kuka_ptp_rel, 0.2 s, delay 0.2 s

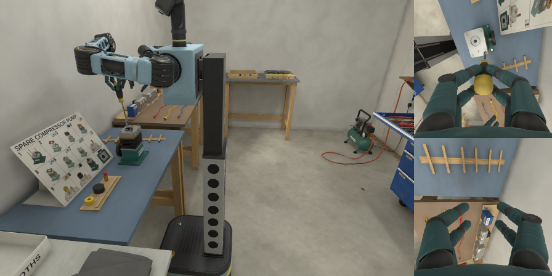R joints 86 90 -82 138 73 -83 38, 404 -327 325, 36 -9 -93, 92 19 34, 46, tips 18 -31 131, 19 31 131, -19 31 131, -19 -31 131. L joints 98 4 -82 82 -75 101 67, 396 -62 385, -15 1 -99, 96 -24 -15, 6, tips 19 12 129, 19 -10 130, -19 -10 130, -19 13 130. Torso joints 824. Base. Camera -204 1111 667, 11 -90 -42, -99 -12 0

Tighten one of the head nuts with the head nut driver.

R: PTP_REL {A1 0.06, A2 0.03, A3 0.06, A4 -0.02, A5 0.10, A6 -0.05, A7 -0.07}
L: PTP_REL {A1 1.50, A2 0.19, A3 -1.32, A4 1.56, A5 0.48, A6 -0.96, A7 -19.21}
L: GRIP(0.0)
